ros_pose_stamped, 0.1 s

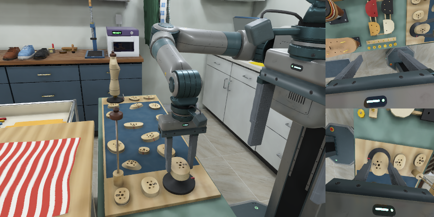R 533 64 82, 0 0 -100, 100 -2 0, 58. L 474 352 298, 0 0 -100, 0 -100 0, 128. Base. Camera 741 579 509, -25 -88 -40, -96 26 3
right_pose: {position: {x: 0.5330, y: 0.0641, z: 0.0817}, orientation: {x: -0.713, y: -0.701, z: 0.001, w: 0.000}}
right_gripper: {position: 0.0581}
left_pose: {position: {x: 0.4738, y: 0.3524, z: 0.2977}, orientation: {x: -1.000, y: -0.001, z: 0.001, w: 0.000}}
left_gripper: {position: 0.1280}
base: {forward: 0.0000, left: 0.0000, turn_left: 0.000}

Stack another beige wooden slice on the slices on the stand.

right_pose: {position: {x: 0.5326, y: 0.0642, z: 0.0806}, orientation: {x: -0.713, y: -0.701, z: 0.000, w: -0.002}}
right_gripper: {position: 0.0531}
left_pose: {position: {x: 0.4738, y: 0.3524, z: 0.2977}, orientation: {x: -1.000, y: -0.001, z: 0.001, w: 0.001}}
base: {forward: 0.0000, left: -0.0001, turn_left: 0.000}
